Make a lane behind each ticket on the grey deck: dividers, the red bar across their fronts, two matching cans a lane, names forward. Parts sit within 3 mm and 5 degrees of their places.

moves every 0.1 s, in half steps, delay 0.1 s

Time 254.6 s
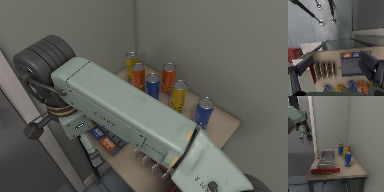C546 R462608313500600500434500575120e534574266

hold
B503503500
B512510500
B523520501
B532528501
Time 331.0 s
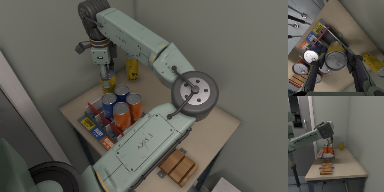C546 R461620385500600501500499600057e526578324

R469528467
R484536483
R495538495
R500530500
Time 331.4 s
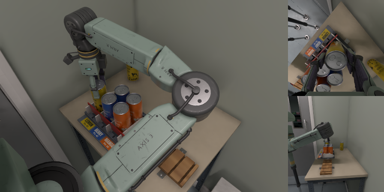C546 R456625379500600501500499600057e526579324

R500520500500500500510
R500508500500500500509
hold
hold
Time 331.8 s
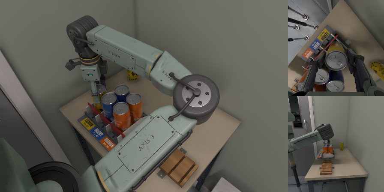C546 R456630379500600501500499600064e527582325

hold
hold
R500478500
R502458500
R505446507
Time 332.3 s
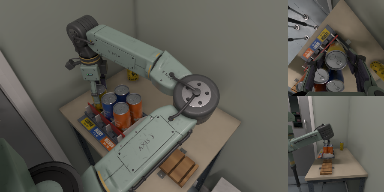C546 R456628379500600501500499600066e527581325

R511444522
R524458552
R538478579
R546492596498498500500
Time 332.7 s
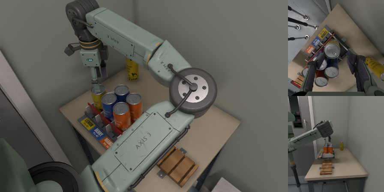C546 R458617385500600501500499600066e524577326

R549500601500498500510
R549502601
R549500599
R549502599
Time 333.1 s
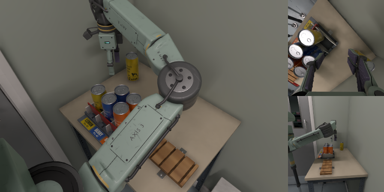C546 R469616406499600499499501600072e518579334

R548504597503498496500
R544508592
R540512583
R529518559
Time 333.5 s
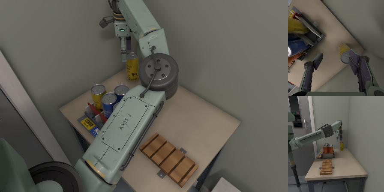C546 R479617426500600499498501600076e506581344

R515520531
R506512513
hold
R500502502500500500500
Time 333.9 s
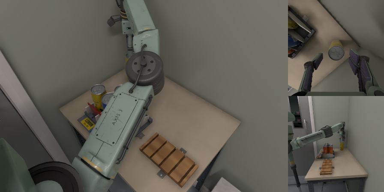C546 R483620434500600500498500600076e500583349

hold
hold
hold
hold
R500514500
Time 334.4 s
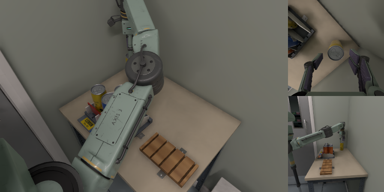C546 R483620435500600500498500600076e500584349

R498532500
R498544498
R500544498
R500534500
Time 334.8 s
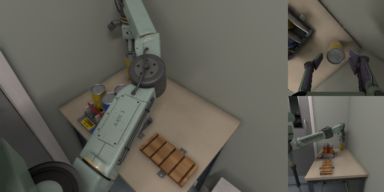C546 R483626434500600500498500600076e502586349

R500522500
R500510500
hold
hold
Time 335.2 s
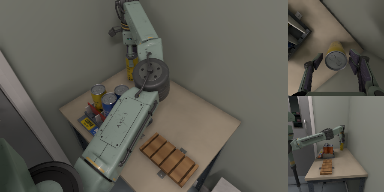C546 R483631434500600500498500600076e504589349

R500500500502500500474
hold
R500500500500500500500
R500500500
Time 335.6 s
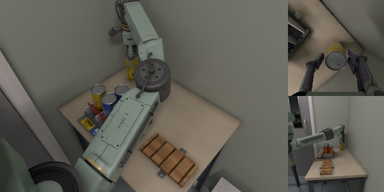C546 R483631434500600501498499600067e505589348

hold
hold
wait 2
R500496500500500500490
R500482500
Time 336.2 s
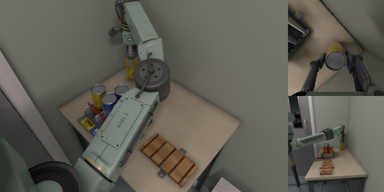C546 R483631434500600500498500600057e504589348

R500464500
R499446496
R497440491
R493458479
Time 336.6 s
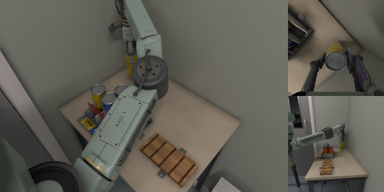C546 R483625434500600500498500600057e503586348

R490484460
R486498435
R479498412498498500500
R479496404
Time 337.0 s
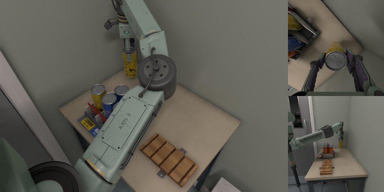C546 R480620426500600501498499600057e509582343

R476496405
R481498416
R485498431498498502500
R487498451
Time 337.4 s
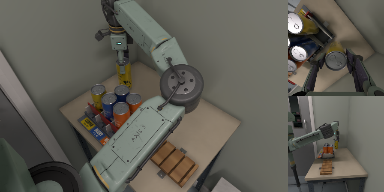C546 R476620406501600501497499600057e521581331

R492498472
R496500487
hold
R500498500
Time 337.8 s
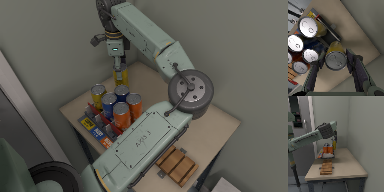C546 R474620399500600500496500600057e525580327

hold
hold
hold
R490496488
R477496476
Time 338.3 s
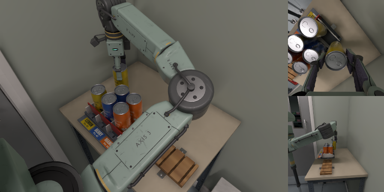C546 R474620399500600500496500600057e525580327

R467498466502500500500
R463504462
R468520469
R482536483
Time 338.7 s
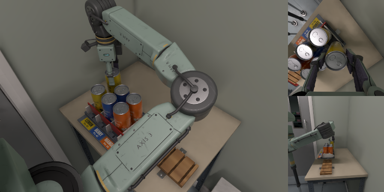C546 R467621391500600501496499600057e526579325

R495538493
R498530498
R500518500
R500514500500500500510
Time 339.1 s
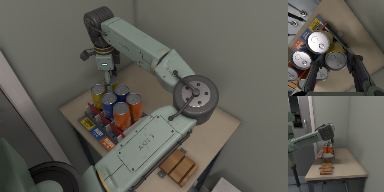C546 R465628390500600501496499600057e527583325

R500506500500500500509
hold
hold
hold
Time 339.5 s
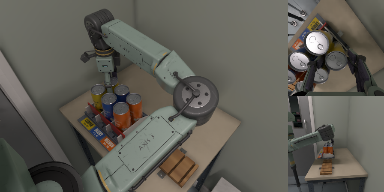C546 R465630390500600501497499600066e527583325

hold
R500482500e498498502
R500460500
R500432498
R499410494
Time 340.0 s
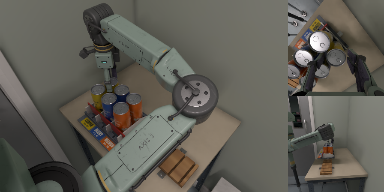C546 R466624390500600501496499600066e527582326

R492412470
R486424447500500500540
R480446422498500500540
R476468409498500500540
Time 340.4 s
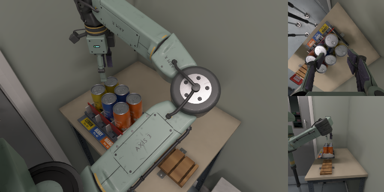C546 R463606382500600501496499600070e525574322

R479484416498502500540
R483492428498502500539
R488498449
R491500470
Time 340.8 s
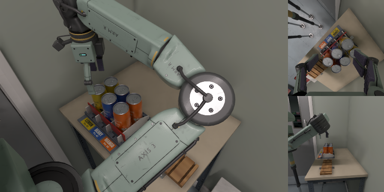C546 R459602365500600501497499600102e528570314

R496500487
R499500496
hold
hold
hold
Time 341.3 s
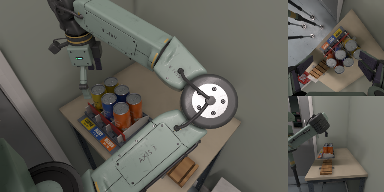C546 R458602362500600500497500600120e528569313

hold
R500500502
hold
hold
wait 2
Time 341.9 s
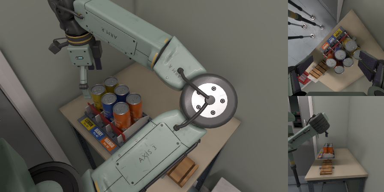C546 R458602363500600500497500600120e528569313

hold
hold
hold
hold
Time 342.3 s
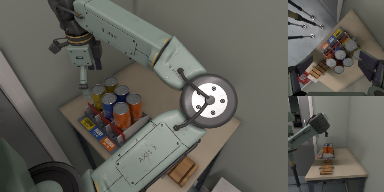C546 R458602363500600500497500600120e528569313

done
